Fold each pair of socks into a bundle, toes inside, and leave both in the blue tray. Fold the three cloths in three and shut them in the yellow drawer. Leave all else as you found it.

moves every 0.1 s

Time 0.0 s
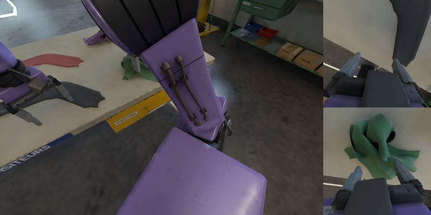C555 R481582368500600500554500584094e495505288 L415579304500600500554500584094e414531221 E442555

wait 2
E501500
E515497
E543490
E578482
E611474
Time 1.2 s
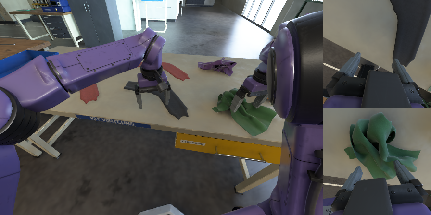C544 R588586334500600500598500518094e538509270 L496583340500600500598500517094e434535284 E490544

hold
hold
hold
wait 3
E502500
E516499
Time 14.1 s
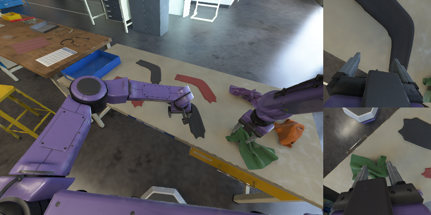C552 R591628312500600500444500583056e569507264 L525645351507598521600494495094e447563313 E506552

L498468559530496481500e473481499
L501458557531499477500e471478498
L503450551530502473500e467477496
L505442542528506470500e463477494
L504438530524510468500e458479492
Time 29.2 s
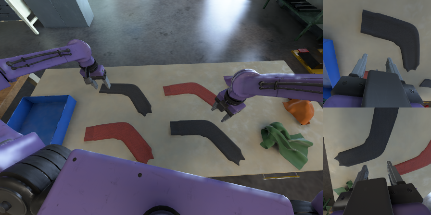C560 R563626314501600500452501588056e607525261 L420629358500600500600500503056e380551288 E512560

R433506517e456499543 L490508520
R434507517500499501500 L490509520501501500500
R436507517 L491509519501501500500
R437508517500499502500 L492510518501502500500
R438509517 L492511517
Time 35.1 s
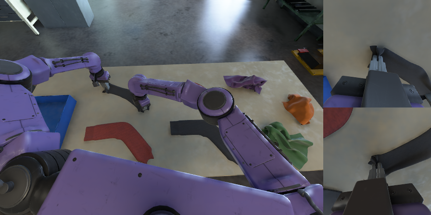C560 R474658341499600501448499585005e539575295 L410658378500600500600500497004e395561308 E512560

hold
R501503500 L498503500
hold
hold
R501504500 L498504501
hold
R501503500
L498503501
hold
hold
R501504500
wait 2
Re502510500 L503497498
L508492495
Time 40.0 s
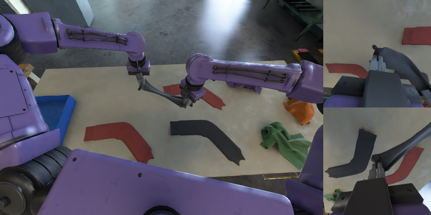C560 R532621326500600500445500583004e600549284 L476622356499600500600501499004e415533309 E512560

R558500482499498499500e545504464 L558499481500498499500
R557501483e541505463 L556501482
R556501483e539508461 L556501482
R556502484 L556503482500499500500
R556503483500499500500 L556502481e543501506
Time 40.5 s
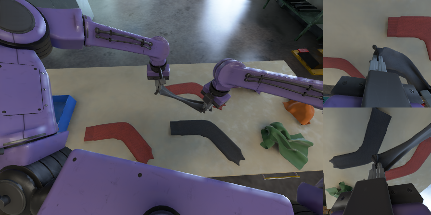C560 R551621320500600500444500583004e616551269 L496622350499600500600501500004e430530312 E512560

R556504483 L556504481
R556504483 L556504481500499499500
R555505484499499499500 L556506481
R555506484499499499500 L555506481500499499500e545508500
R555507484 L555508481e545510499
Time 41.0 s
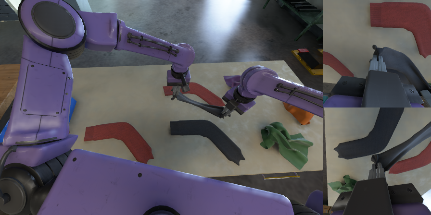C560 R573623314500600500443500582004e627556252 L517623343499600500600501501004e448532313 E512560

R555508484500499500500 L555508481e545512497
R552508484500499500500 L552509481500499499500e544513496
R548509485 L548509483e540513494
R539507488 L540508486e533513494
R530506491500499499500 L531506489501499500500e526511495
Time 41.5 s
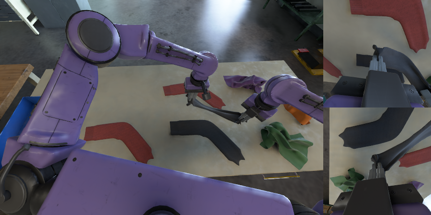C560 R593626308500600500442500581004e632562236 L538627336499600500600501502004e464537312 E512560

R519504495 L519504493e516508497
R510502497 Le508504498
hold
L501500500500500499500
hold
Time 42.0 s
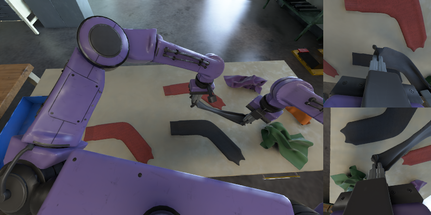C560 R597627307501600500441501581004e633563232 L541628334499600500600501503004e469539311 E512560

hold
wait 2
R499505499 L499504499
R498510497 L498510497
R497518494 L496518495
R496523492 L495523492
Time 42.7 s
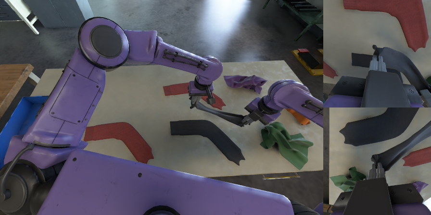C560 R597629306501600500441501581004e633564232 L541630334500600500600500503004e469539311 E512560

R495526489500500501500 L494526490
R493526487 L493526488500499500500
R492525485 L493525486
R491524484 L492524484
R491523482 L491523482
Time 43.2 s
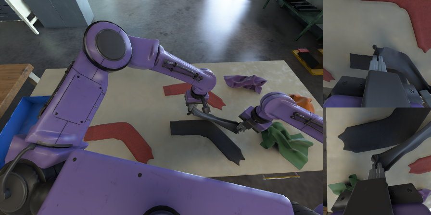C560 R594640301500600500442500581004e633566229 L538641329500600500600500504004e469541311 E512560

R490522480 L490522480e498502502
R489521479 L489521479e498501502
R489520478 L489520478
R488519477 L488519478
R488519477 L489518477
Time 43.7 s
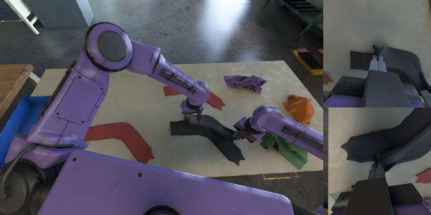C560 R590648294500600500442500581004e634568226 L535648321500600500600500504004e470541311 E512560

R488518476 L489517477
R488517476 L488516477
R488515477 L488514478
R489512478 L489512479
R491509481 L491510482
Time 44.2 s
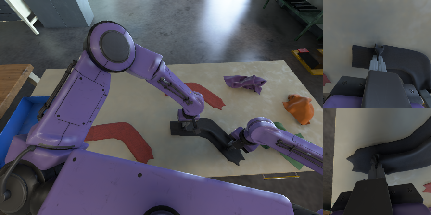C560 R586655284500600500442500581004e633570222 L530655312500600500600500504004e471540310 E512560

R492506485 L493507485
R495504491 L495504491e499500500
L497502495e498501501
hold
hold
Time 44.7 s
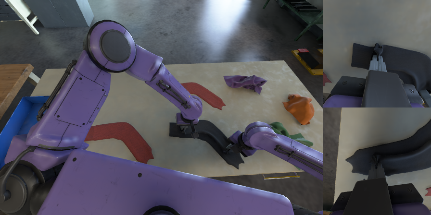C560 R584656281500600500442500581004e633571220 L529656309500600500600500504004e472539309 E512560

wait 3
L500500499
hold
hold
R497501492 L498500494500504499500
R494501486500501500500 L495501489500507499500
R494501486 L495501489500508499500
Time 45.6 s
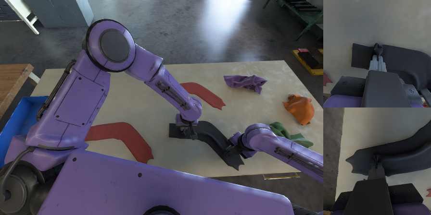C560 R583656279500600500442500581004e633571218 L528656307500600500600500500004e472539309 E512560

hold
R498500496
hold
hold
hold
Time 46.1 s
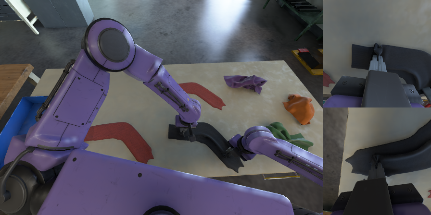C560 R582656277500600500442500582004e633572217 L527656306501600500600499496004e472538309 E512560

R500500506 L500500506
R501500513 L501500512
R502500522 L501500522
R503499527 L502500527500499501500
R503498527501500500500 L503498528
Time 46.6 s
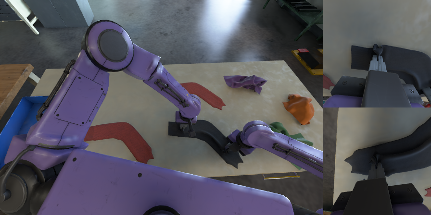C560 R583656283500600499442500582004e633571223 L528656312500600500600500496004e470540310 E512560

R504494523 L505495524
R505486518 L505487518500500500500e492503505
R505478514 L506478514e490496503
R505472512 L506471512e489491501
R505469511 L505468512e490489500
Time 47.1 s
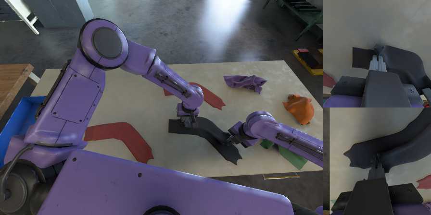C560 R585650290500600501443499582004e633569226 L530650319500600500600500497004e467540312 E512560

R505469511 L506468511e491489499
R506469512 L506470511
R506470512 L506470512
R506471512 L506471512
R505473511 L505473511
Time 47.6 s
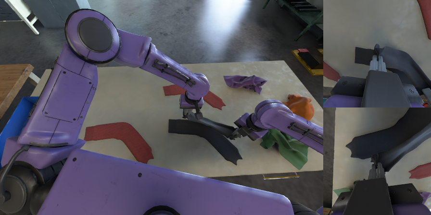C560 R587639294500600501443499582004e633567226 L532639323500600500600500497004e464536311 E512560

R505475510 L505475510
R504479509 L504479509
R503484507 L503484507
R502490504 L502489505
hold
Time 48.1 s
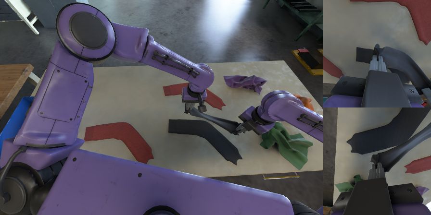C560 R588631297500600500442500582004e633565227 L534631326500600500600500497004e463534310 E512560

hold
hold
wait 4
R498501496 L499502495
R496503491500499499500 L497505491e498501501
R493508484499497499500 L494510485500501500500
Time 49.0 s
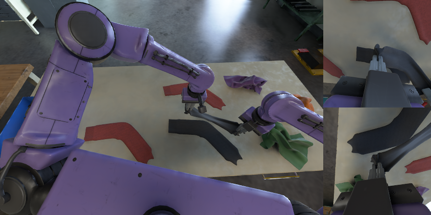C560 R588632296500600501442500582004e633565226 L533632325500600500600500497004e463533310 E512560

R491512480499496500500 L493514482
R491518480 L492519482
R492522482 L493522485
R492524484500499500500 L493524485
R492525485500499500500 L492525486
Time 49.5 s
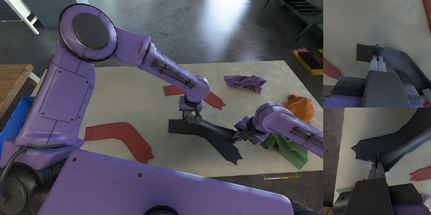C560 R585639289500600500440500580004e633568223 L530639319500600500600500496004e464534310 E512560

R491525484 L491524485e504506502
R491525484 L491524485
R491525484 L491525485
R492526486 L492526486
R494526488 L494525489
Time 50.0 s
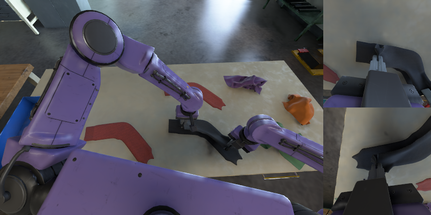C560 R582649283500600500439500580004e633570222 L527649313500600500600500496004e466536311 E512560

R495525491 L496524492
R497521494 L497520494
R498516496 L498516496
R499510497 L498510498
R499505499
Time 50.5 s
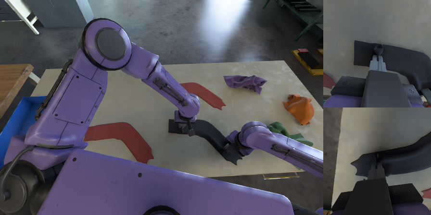C560 R581655281500600500439500579004e633570224 L526656311500600500600500496004e469539311 E512560

hold
hold
hold
R504500494498500499540 L495500500500500500540
R508500488495500497540 L489500500500501500540e491498503
R512500482491500496540 L481500501500501500540
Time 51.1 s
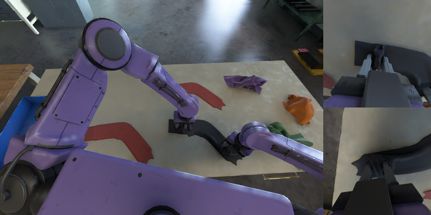C560 R582656280501600498439502579045e633570223 L525656311500600500600500496045e469539311 E512560

R514498479488500495521 L477499501500500500521
R513490481487500494500 L477493501500500500500
R510480486488500495500 L480485500
R507474493 L485478502
R505472499497499499500 L489474504500499500500
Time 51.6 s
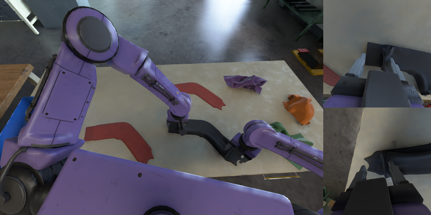C560 R586652274507598484440517578066e633570222 L517653312500600500600500495066e462534311 E512560

R504473505501499500500 L492474508500498500500e479486499
R505475512503498501500 L493475512500497500500
R505477518504499502500 L493477516500496500500
R506479524504499502500 L493478519500496500500
R506482527505499502500 L493480521500496500500
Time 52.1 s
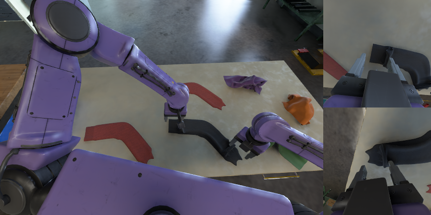C560 R588642278506599487439514578066e633570219 L514643316500600500600500499066e455529310 E512560

R506484529504499502500 L493482521499496500500
R506488527504499502500 L494485519
R504491523 L496489516
R503495515 L498493511500499500500
hold
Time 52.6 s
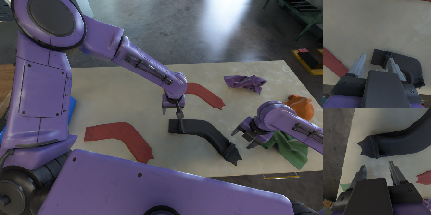C560 R590638287504600491437509577066e634567224 L513638323501600499600500503066e450528311 E512560

R501499503501500500500
hold
hold
hold
R498500512501499500492e500500511 L499500510500499500492e497506504
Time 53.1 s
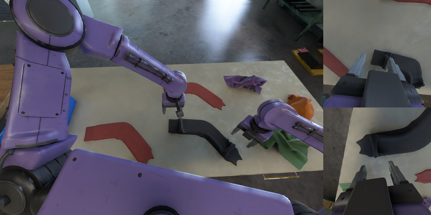C560 R590637288504600492437509577066e633567224 L512637324500600500600500503066e450528311 E512560

R497500526 L499500522e496510507
R495501546501498501492 L499501539500497500492e495516510
R494502561502498501492 L499503551500497500500e497521512
R493504569503498502493 L498505558500496500496e499524513
R492505571503498502500 L498507558500496500500e502526513
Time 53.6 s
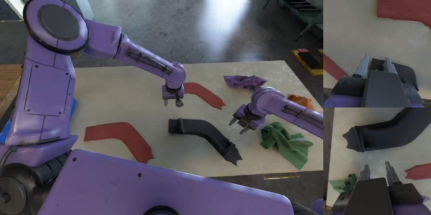C560 R589638302503600493436508576046e632564240 L512638335500600500600500505045e448534314 E512560

R493506568504498502500 L498508556501496501500e504528513
R493508565504498502500 L499509553501496501500e507528511
R493510561504498502500 L499511550501496500500
R493512558504497501500 L499513547501496500500
R494513555504497501500 L499515544501496500500
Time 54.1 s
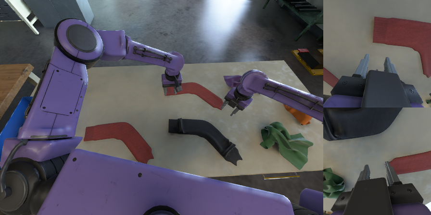C560 R586641329501600497433503574046e625563260 L512641357500600500599500511046e451544319 E512560

R495516551504497501500 L500518540501496500500
R496522544e479516532 L500524535501496500500
R497529538502497500500 L500529529
R497531529 L500530523501497500500
R498529521501498500500 L501526517
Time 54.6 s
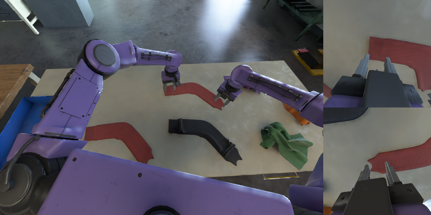C560 R584650345500600499431501572046e616568273 L512651371499600500599501516046e457557321 E512560

R499520513 L500518510
hold
hold
hold
hold
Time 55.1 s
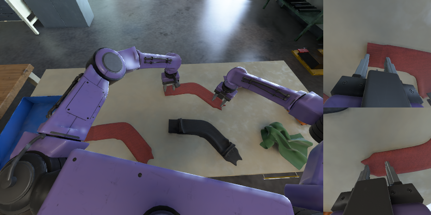C560 R584655349500600500430500571046e613571276 L512655373500600500599500517046e459562321 E512560

R500501500 L501501500
R500504500 L502504500
R499507500 L503507500
R499510500 L503509500
R499510500 L502509501
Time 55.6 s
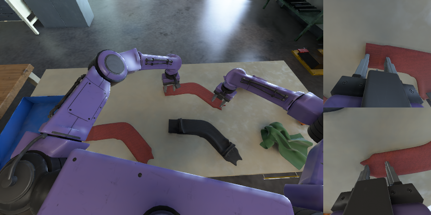C560 R584657349500600500430500571046e613572276 L513657373500600500599500517046e460563321 E512560

R500508500 L501508500
R500506500 L500507500
R500505500 L500505500
L500504500
R500504500
L500503500
hold
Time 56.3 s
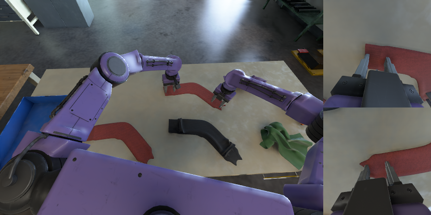C560 R584658349500600501430500571046e613573277 L513658374500600501599500517046e461565321 E512560

hold
R500504500500500500492 L500503500499500500492
R500503500
R501503500500500500492 L500503500499500500492
hold
R501504500499500500492 L500503500500500500492
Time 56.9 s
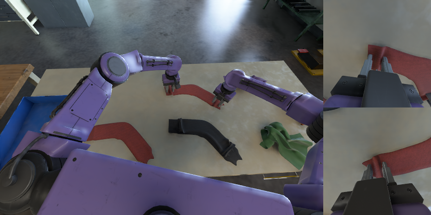C560 R584658349500600501430499571031e613572277 L513658374500600500599500517030e461565321 E512560

hold
R501503500499500500492 L500503500500500500492
hold
R501504500500500500493 L500503501500500500494
hold
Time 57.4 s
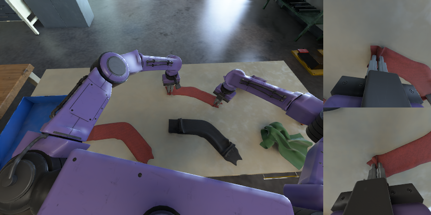C560 R584658349500600500430499571007e613572277 L513658374500600500599500517008e461565321 E512560

R501504500500500499497 L499503501500500500497
hold
R501503500 L499504501499500500497
hold
R501504500499500500497 L499503500
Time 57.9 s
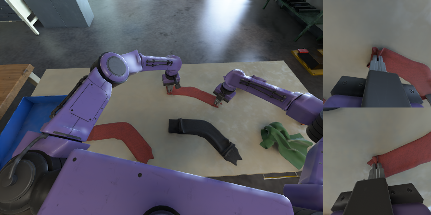C560 R584658349500600501430499571004e613572277 L513658374500600500599500517003e461565321 E512560

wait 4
L499504501
hold
hold
L499503500
hold
hold
L499503501500500501500
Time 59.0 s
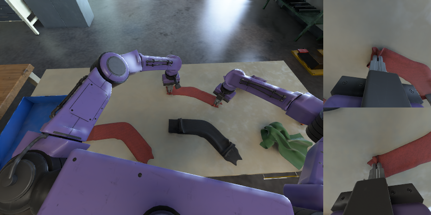C560 R584658349500600501430499571003e613572277 L513658374500600500599500517003e460565321 E512560

hold
hold
hold
R498496501 L504496498
R495487502 L508489496500501500500
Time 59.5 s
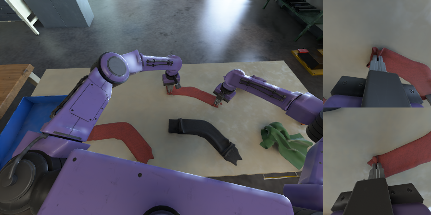C560 R584658349500600500430500571003e613572277 L513658374500600500599500517003e461565321 E512560

R490473502 L511476495
R485459499500502500500 L510464494500502500500
R479449495500503500500e502476498 L503454493
R476445490499504500500e503473495 L494449493499503500500
R472448487499504500500e501475497 L484448493499503500500
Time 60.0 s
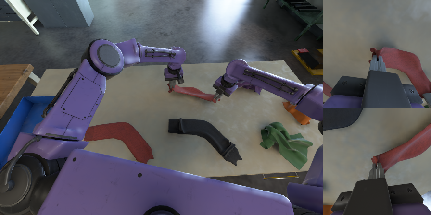C560 R577642348500600501432500573003e613565276 L515643371500600501599500515003e459555320 E512560

R469454485499505500500e500476497 L476451493499504500500
R466466484499505500500e497480500 L471461492499504500500
R464478483499505500500e495484502 L468473491499504500500
R462488483500504500500e493489505 L467484491499504500500
R461495483500504500500e491491507 L465492493500505500500
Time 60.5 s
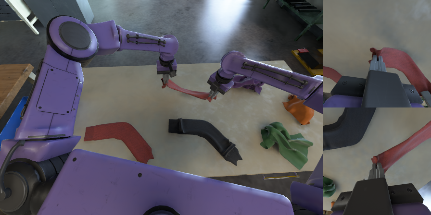C560 R564630342500600500437500577003e612557276 L504630368500600500600500510003e447542318 E512560

R459498483500504500500e489493509 L463496494500505500500
R457498484500505500500e486494512 L461498493500505500500
R453498484499504500500 L458498493500505500500e462492495
R451498484499504500500 L456498493499504500500e461493494
R448499484500504500500 L453499493499504500500e459495492
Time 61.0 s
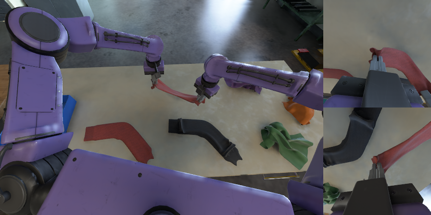C560 R549630337501600500441500580003e607554280 L491630366500600500600500504003e433537316 E512560

R447499484500504500500 L450499494499504501500e459495490
R445500484500504500500 L448499494500505501500
R442500484500504501500 L446499494500505501500
R440499484500505501500 L443499493500505500500
R438499484500505501500e459493519 L442499493500505500500e454502482
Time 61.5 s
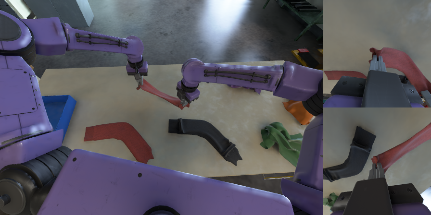C560 R528630331501600500445500584003e595551287 L471629364500600500600500498003e417536312 E512560

R439500484500504500500e457495518 L442500494500505500500
R443500485500504500500e458497516 L445500494
R451500487e463497512 L454500495499503500500
R462500490e470499509 L463500496
R476500493500502501500 L477500497499502501500
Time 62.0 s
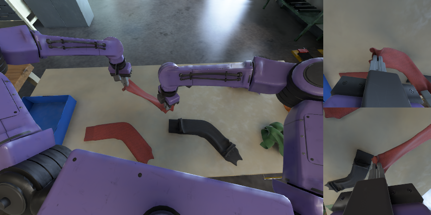C560 R506630325501600500449501586003e580549293 L450629362501600500600499493003e402538304 E512560

L488500499
hold
hold
hold
hold
